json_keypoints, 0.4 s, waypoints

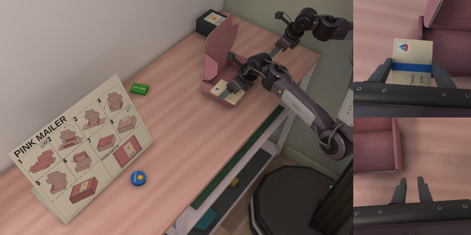R 406 -155 132, 40 0 -92, 0 -100 0, 22. L 467 129 111, 47 -3 -88, -6 -100 0, 79. Base. Camera 108 1020 1076, 36 -53 -77, -83 -56 0
{"right": {"points": [358.4, -154.3, 241.7, 406.2, -133.8, 131.5, 406.1, -175.6, 131.6]}, "left": {"points": [410.7, 132.4, 217.4, 463.8, 79.9, 111.2, 470.2, 178.6, 111.7]}, "base": [0.0, 0.0, 0.000]}

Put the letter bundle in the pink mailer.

{"right": {"points": [359.8, -154.5, 241.1, 407.5, -134.0, 131.0, 407.4, -175.8, 131.1]}, "left": {"points": [445.9, 38.0, 215.8, 500.6, -11.6, 109.3, 502.9, 86.0, 109.8]}}
